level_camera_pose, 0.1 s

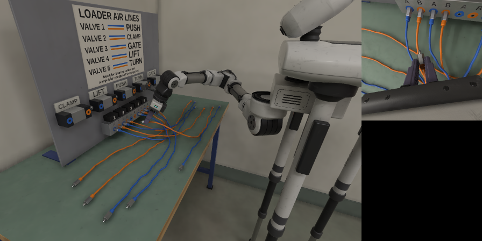R -150 394 800, -49 87 -1, 0 1 100, 14. Base. Camera 503, 1 44 90, 100 -2 0
R463598450451587499500501600014 B500500500

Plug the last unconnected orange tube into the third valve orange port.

R459598461452587508517501599000
